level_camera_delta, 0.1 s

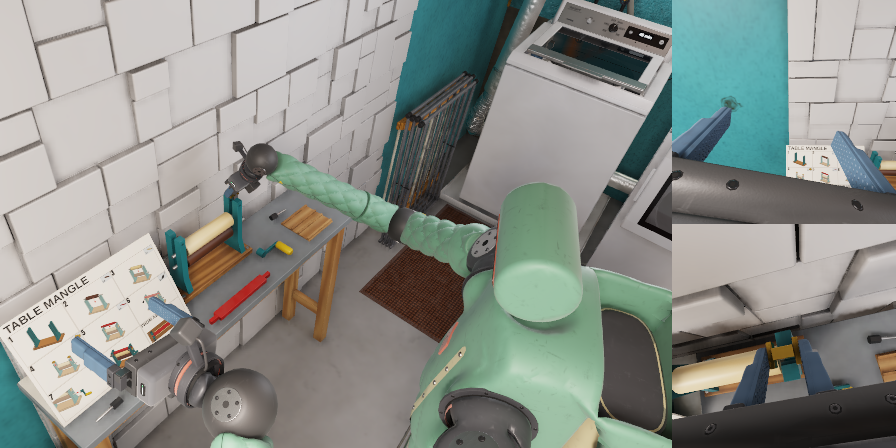R -194 1048 1269, -44 84 32, 59 0 81, 33. L -218 609 434, -83 7 55, 55 25 80, 110. Base. Camera 2090, 8 67 74, 99 -11 0

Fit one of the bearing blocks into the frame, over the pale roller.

R502505500500498500467 L500500500 B500500500
